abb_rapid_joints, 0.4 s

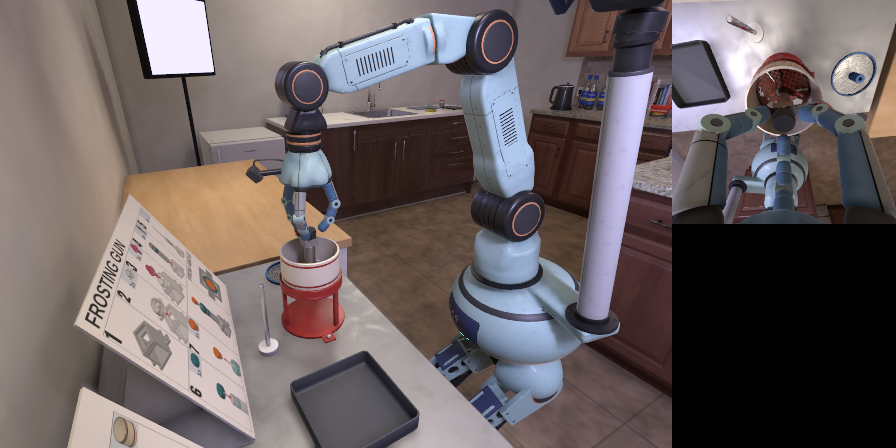R joints -10 5 90 -2 74 121, 436 72 214, 0 -1 -100, -35 -94 1, 37, tips 0 -26 146, 23 14 146, -23 13 146. Torso joints 190. Base. Camera 492 681 498, -16 -89 -42, -98 18 -2
MoveAbsJ [-10.2,5.2,90.4,-2.5,74.1,121.2], vmax, fine, tool0;
g_MoveTo 37.4;
Set_thumb [0.0,-26.4,146.2];
Set_index [23.5,13.6,146.4];
Set_middle [-23.1,13.1,146.5];
Set_torso [190.1];
Set_base [0.0,0.0,0.0];

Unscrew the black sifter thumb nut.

MoveAbsJ [-10.3,5.3,91.0,-2.7,73.3,166.8], vmax, fine, tool0;
g_MoveTo 38.0;
Set_thumb [0.0,-26.3,146.2];
Set_index [23.3,13.6,145.9];
Set_middle [-22.6,12.8,145.8];
Set_base [0.1,-0.1,0.0];
